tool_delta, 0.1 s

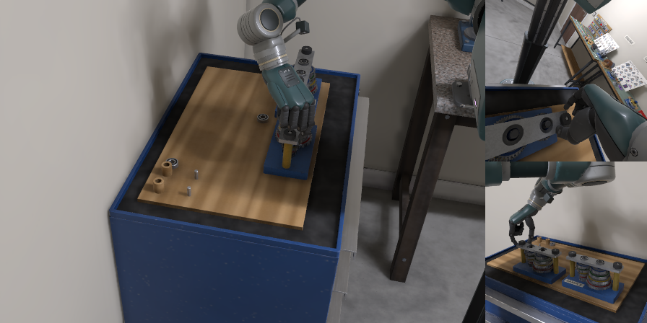R 130 707 998, 1 100 -1, 62 -1 -78, 22, tips 14 20 124, 15 71 125, 6 44 74, -10 40 66, -21 39 60. Base. Camera 831, 2 62 78, 100 -3 0

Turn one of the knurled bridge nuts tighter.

R493500501500500500497t501503500i500499500m500500500r500500500l500500499 B500500500
